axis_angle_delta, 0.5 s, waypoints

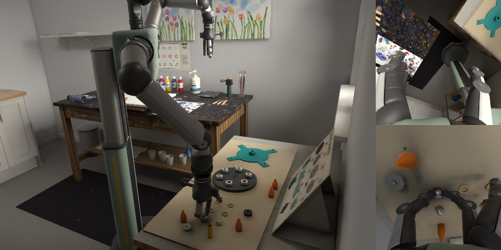R 310 -562 828, 1 4 -100, 49 87 4, 14, tips 0 -17 144, 23 98 133, 0 14 146, -23 98 133. L 426 387 1311, 0 0 -100, 0 -100 0, 126, tips 0 76 145, 23 -74 147, 0 -74 147, -23 -74 147. Base. Camera 267 -1434 1491, 0 94 -33, 100 -2 -5

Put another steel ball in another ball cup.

right position: 3.3 3.7 4.9; gripper: 0.0; thumb: 0.0 1.0 -0.4; index: 0.0 -1.3 0.8; middle: 0.0 -1.4 -0.6; ring: 0.0 -0.9 0.7
left position: -0.1 0.0 0.0; rotation: -0.72 -0.65 0.22 0.1
base: 0.0 0.0 0.0
